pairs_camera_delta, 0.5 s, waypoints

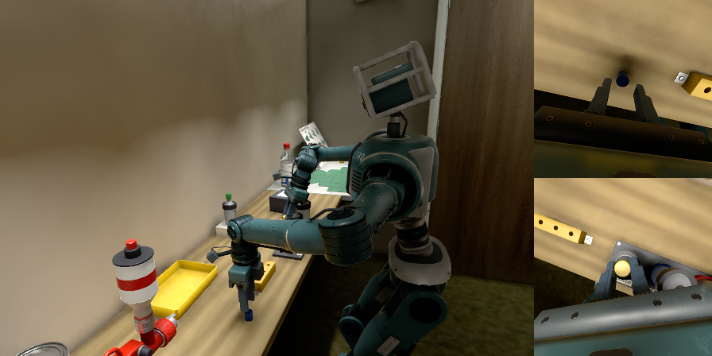R 69 143 1193, -33 92 18, -20 -26 94, 21. L -51 325 878, 4 96 28, 31 -28 91, 36. Base. Camera 606, -5 -96 -28

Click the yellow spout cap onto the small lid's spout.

R: position x=+2 y=+6 z=+3 rotation rx=-0.1 ry=+0.0 rz=+0.0 grip=+15 | L: position x=+2 y=+33 z=+9 rotation rx=-0.1 ry=+0.1 rz=-0.1 | base forward=+0 left=+0 turn_left=+0.0
